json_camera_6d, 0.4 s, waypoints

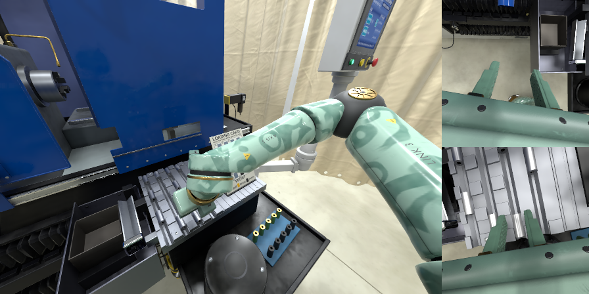R -75 165 410, -28 58 76, 82 -28 51, 28. L -413 136 97, -20 54 82, 92 -18 34, 50. Base. Head -23 29. Camera 544, 0 -88 -48
{"right": {"position": [-0.075, 0.165, 0.410], "rotation": [-0.508, -0.763, 0.401, 0.816, -0.276, 0.507], "gripper": 0.028}, "left": {"position": [-0.413, 0.136, 0.097], "rotation": [-0.335, -0.821, 0.461, 0.921, -0.183, 0.344], "gripper": 0.050}, "base": [0.000, 0.000, 0.000], "head": [-0.399, 0.499]}

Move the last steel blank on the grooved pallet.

{"right": {"position": [-0.073, 0.188, 0.418], "rotation": [-0.510, -0.755, 0.413, 0.816, -0.273, 0.509], "gripper": 0.028}, "left": {"position": [-0.414, 0.136, 0.097], "rotation": [-0.335, -0.821, 0.461, 0.921, -0.182, 0.344], "gripper": 0.050}, "base": [0.000, 0.000, 0.000], "head": [-0.399, 0.499]}
